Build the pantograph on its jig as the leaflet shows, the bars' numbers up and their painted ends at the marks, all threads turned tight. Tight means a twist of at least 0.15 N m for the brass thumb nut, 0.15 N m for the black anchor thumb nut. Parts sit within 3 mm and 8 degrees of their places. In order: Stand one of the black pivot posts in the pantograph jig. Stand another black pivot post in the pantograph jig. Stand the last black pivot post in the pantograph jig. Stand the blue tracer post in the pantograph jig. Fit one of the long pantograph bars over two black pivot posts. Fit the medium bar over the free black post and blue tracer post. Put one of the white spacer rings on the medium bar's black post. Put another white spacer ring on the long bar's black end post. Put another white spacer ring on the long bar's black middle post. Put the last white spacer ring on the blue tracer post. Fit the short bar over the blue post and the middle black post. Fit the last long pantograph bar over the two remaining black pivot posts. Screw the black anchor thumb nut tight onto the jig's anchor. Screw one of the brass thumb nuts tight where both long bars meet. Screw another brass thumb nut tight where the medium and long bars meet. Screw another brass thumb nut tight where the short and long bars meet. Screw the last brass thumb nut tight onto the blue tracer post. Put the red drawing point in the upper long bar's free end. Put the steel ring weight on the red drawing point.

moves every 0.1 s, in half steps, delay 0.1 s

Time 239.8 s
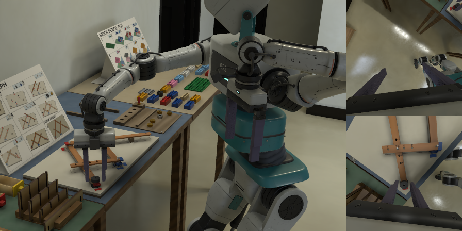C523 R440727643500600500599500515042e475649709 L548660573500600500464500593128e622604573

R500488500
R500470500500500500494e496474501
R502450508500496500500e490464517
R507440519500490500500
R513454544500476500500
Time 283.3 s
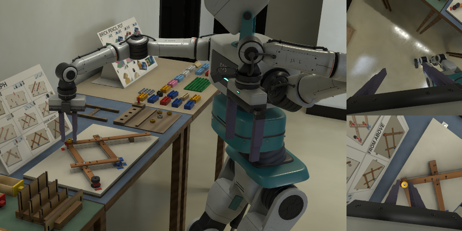C523 R406725710500600500599500513031e467644753 L548660573500600500464500593128e622605572

R500500502500394500500e498500500
R500500500500394498500
R500498498500394500500
R500500500500394500500e500496498
R500500502500394500500
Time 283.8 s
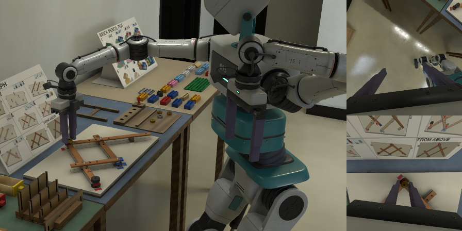C523 R406725710500600500542500591031e467645753 L548660573500600500464500593128e622605573

R500500500500392500500
R500502500502392500500
R500500500500394500500
R500498500500394500500e500496500
R500500500500394500500
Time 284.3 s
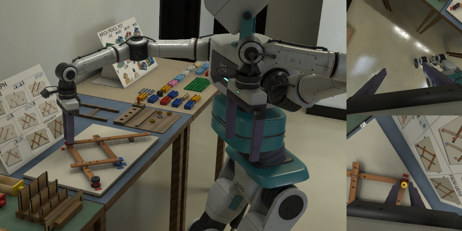C523 R407725710500600500445500583031e467645753 L548660573500600500464500593128e622605572

R500500498500394500500
R500500500500400500469
R500498500500424500500
R500500502500454500500
R500502500500480502500
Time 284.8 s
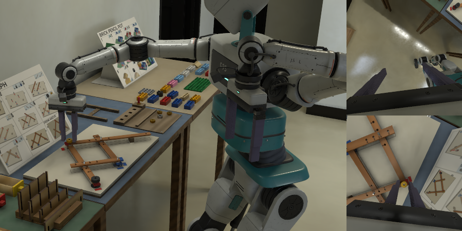C523 R407725710500600500400500508028e467646753 L548660573500600500464500593128e622604572

hold
R498502500500500500500
hold
hold
hold
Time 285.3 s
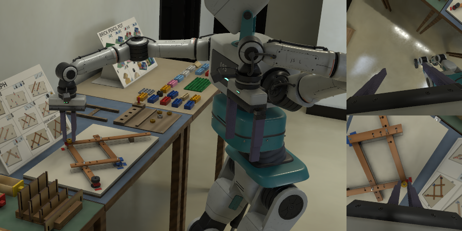C523 R407725710500600500400500498022e467646753 L548660573500600500464500593128e622604572

R498502500500548500500e500490498
R498502500500598500500
R498500500500616500500
R498500500500616500500
R499500502500618500500
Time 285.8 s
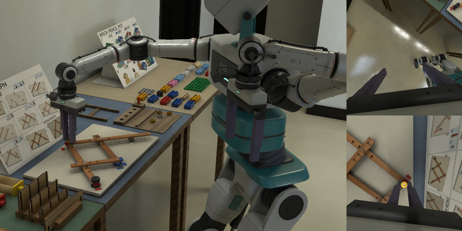C523 R407725710500600500421500561023e467645753 L548660573500600500464500593128e622605572

R500500502500618500500e498496500
R500500502500616500500
R498500500500616500500
R500500500500616500500e500496500
R500500500500616500500
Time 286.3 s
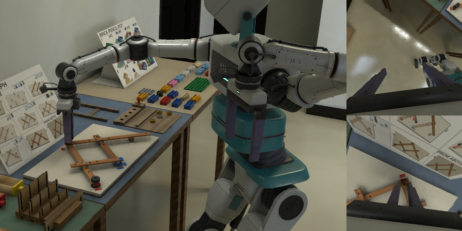C523 R407725710500600500518500598023e467645753 L548660573500600500464500593128e622605572

R500500500500616500500
R500502500500616500500e500496498
R500502500500616500500
R500500500500616500500
R500500500500618500500e500498500
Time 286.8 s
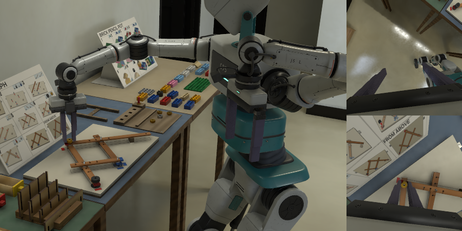C523 R407725710500600500596500529023e467644753 L548660573500600500464500593128e622605572

R500500498500608500500
R500500498500568500500
hold
R498500500500504502500
hold
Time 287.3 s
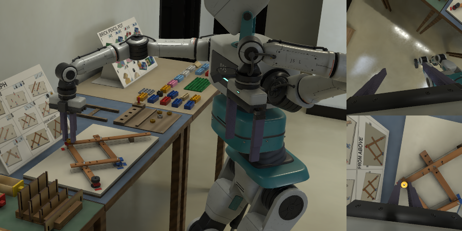C523 R407725710501600500594500467022e467644753 L548660573500600500464500593128e622605572

hold
hold
hold
R498500500500500500514
hold
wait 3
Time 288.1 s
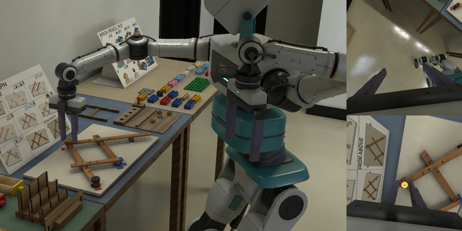C523 R406725710500600500594500467036e467644752 L548660573500600500464500593128e622605572

hold
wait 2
R502500500500454500496e500496502
R502500500498414500464
R500500500498426500500
R500500502500456500500
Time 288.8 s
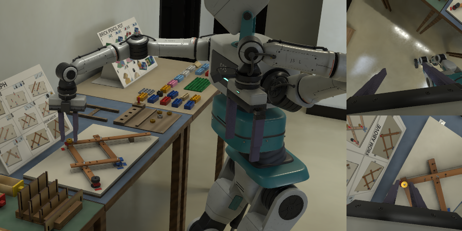C523 R407725710500600500600500505036e467643753 L548660573500600500464500593128e622605572

R500500502502478500500
hold
hold
hold
hold
R500500500500544500500
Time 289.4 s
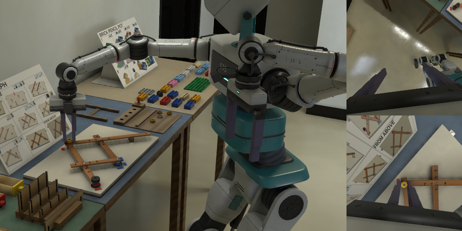C523 R407725710500600500598500519022e467644753 L548660573500600500464500593128e622605572

R500500500500588500500e500492498
R500500500500604500500
R498500500500596500500
R498500499500560500500
R498500500500522502500
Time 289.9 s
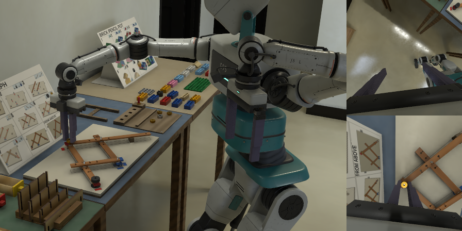C523 R407725710501600500586500448023e467643753 L548660573500600500464500593128e622605572

hold
R498500500500502500500
hold
hold
R498500500498500500514
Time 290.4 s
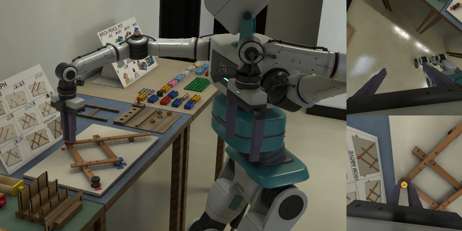C523 R407725710500600500583500444022e467643752 L548660573500600500464500593128e622605572

hold
hold
hold
hold
hold
R502488500
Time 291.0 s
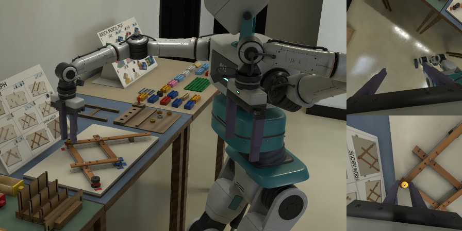C523 R406725710500600500583500444036e467643753 L548660573500600500464500593128e622605572

R502472501
R505456505500494500500
R513452511502486500500e506466523
R527464526502470500500
R544484543500452500500
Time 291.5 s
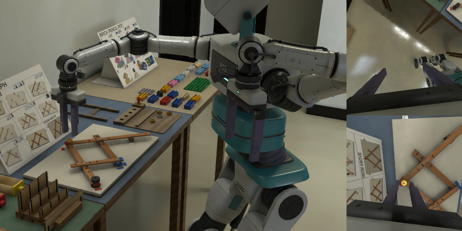C523 R408717711500600500586500449036e467639756 L548660573500600500464500593128e622605572

R560498561500434500500
R573500571500420498500
R578500575500412498500
R579500579500410498500e555498596
R582500581501410498500e561502590
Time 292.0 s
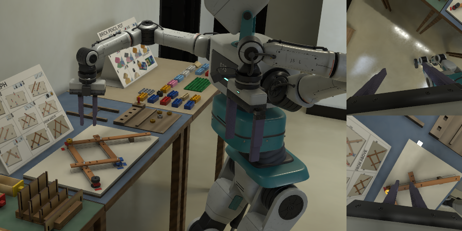C523 R425714728499600500599501510036e476637782 L548660573500600500464500593128e622605572

R583500578501410498500e568504584
R581502579501410498500
R582502581501410498500
R582500581501410498500
R579500579501410498500
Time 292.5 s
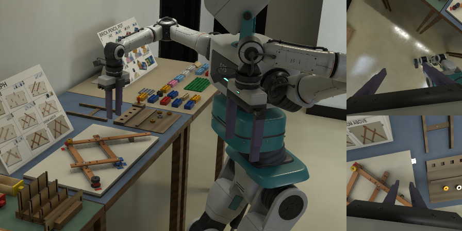C523 R447714749499600500558501582036e497639806 L548660573500600500464500593128e622605572

R580502581501410498500
R582502581501410498500
R581500579501412498500
R576502574501416498500e611524524
R566508566501426498500e596524511
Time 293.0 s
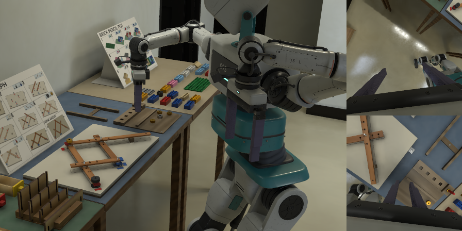C523 R469714771499600499477500597036e527645820 L548660573500600500464500593128e622605572

R555518555502438500500e583518504
R538536536502456500500e556506501
R522548521501474498500
R509540510
R503526503500498500500
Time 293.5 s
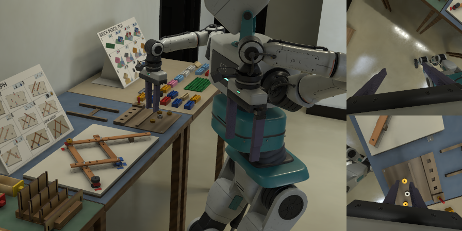C523 R481721783500600500433500574036e546648821 L548659573500600500464500593128e622605572

R500512500
hold
R500500500
hold
hold
R500510502
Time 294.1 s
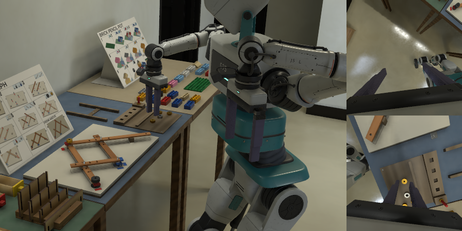C523 R482725784500600500432500573036e546648821 L548660573500600500464500593128e622605572

R500522502
R500534502
R498538500
R500532500e494506499
R500520500
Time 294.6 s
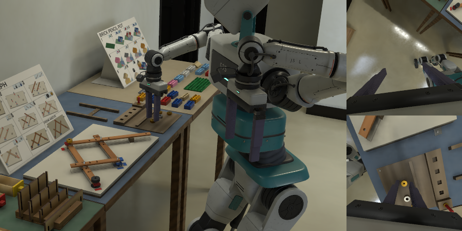C523 R482733784500600500432500573036e545647821 L548660573500600500464500593128e622605572

R500510500
hold
R500500500
R500498500500500500464
hold
R500500500
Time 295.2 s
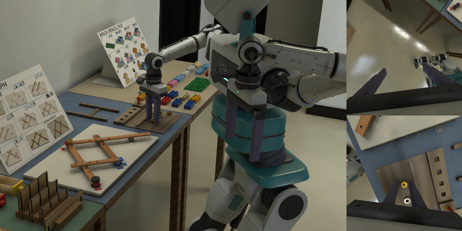C523 R482734784500600500432500573036e544648821 L548660573500600500464500593128e622605572

hold
hold
hold
hold
hold
R500488500
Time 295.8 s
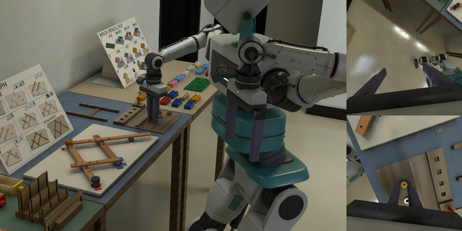C523 R482734784500600500432500573022e544648821 L548660573500600500464500593128e622605572

R500470498500498500500
R497446495500494500500
R491428490500486500500
R482428476500466500500e473502498
R470440460500444500500e448500498
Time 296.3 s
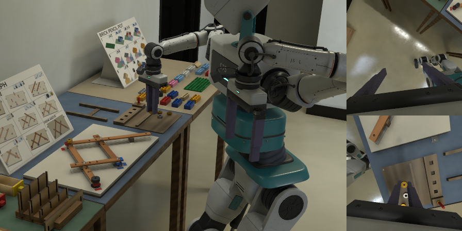C523 R481721782500600500426500567022e545647821 L548660573500600500464500593128e622605572

R460464446502426500500e423488496
R454486439500416500500e413482490
R453498435500410500500e411484483
R453500435500410500500e412484478
R451500434498412500500
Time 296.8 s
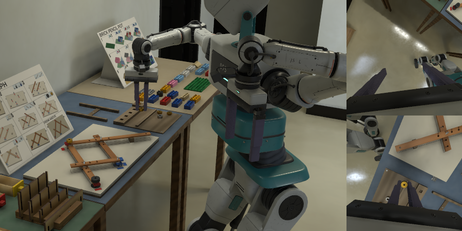C523 R469715767500600501400500498022e525645819 L548659573500600500464500593128e622605572

R453500435498412500500
R451500436499410502500
R451500436499410502500
R453500435500410500500
R453498435498410500500e434484450
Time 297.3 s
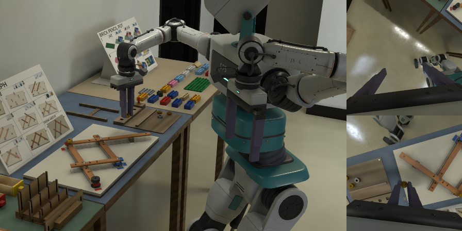C523 R456715749501600500435501424022e503640810 L548660573500600500464500593128e622605572

R451500436499410502500e440482451
R451498436499412502500
R453500435500412502500
R453500435500412500500
R457500441498418500500
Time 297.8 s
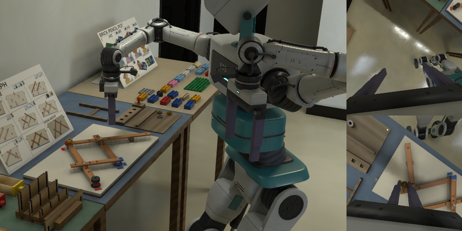C523 R443715731500600501514501401022e485637795 L548660573500600500464500593128e622605572

R463504449498428500500e468496452
R472518464499448502500e476498463
R482530476499466502500
R491532490500482500500
R497524497
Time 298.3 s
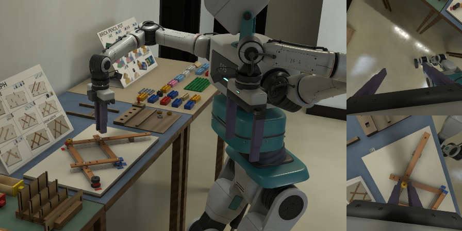C523 R435720720500600500561500421022e476638782 L548660573500600500464500593128e622605572

R500512500
hold
hold
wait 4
R498500500
R498502500
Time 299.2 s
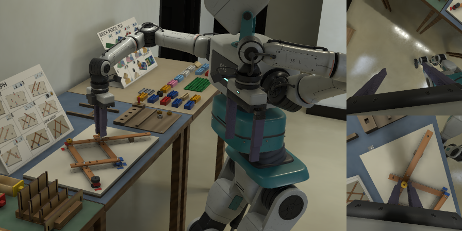C523 R435722720500600500562500421022e476639781 L548660573500600500464500593128e622605572

R498504500
hold
R500504500
R500508500
R500510500
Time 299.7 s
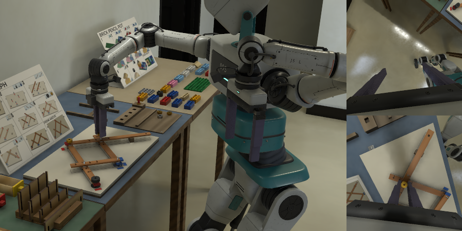C523 R435723720500600500562500421022e476639781 L548660573500600500464500593128e622605572

R500510500
R500506500
hold
R500502500
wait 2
R500502500500546500500
